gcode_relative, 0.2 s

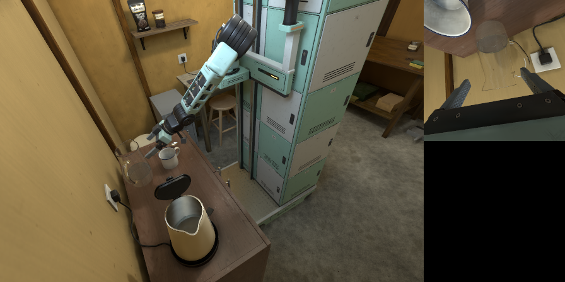R 741 63 192, 77 -25 -58, 31 95 0, 110. Camera 758 796 777, -30 -69 -66, -87 48 -10

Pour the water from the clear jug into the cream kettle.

G91 G1 X11.3 Y0.8 Z-6.5 A-2.1 B-6.1 C-1.6 S110.0
